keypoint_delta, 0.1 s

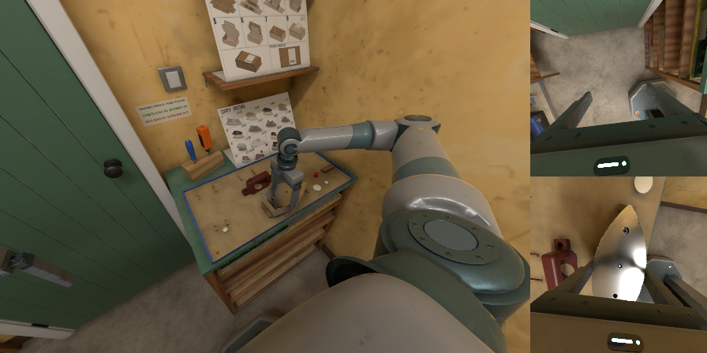R 74 560 456, 0 100 0, 55 0 -83, 109. L -533 478 89, 0 100 0, 83 0 56, 128. Base. Head -34 44. Camera 621, 0 70 71, 100 0 0

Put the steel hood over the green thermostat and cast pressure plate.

R500506499503499496496500506 L500500499500500501500500501 B500500500
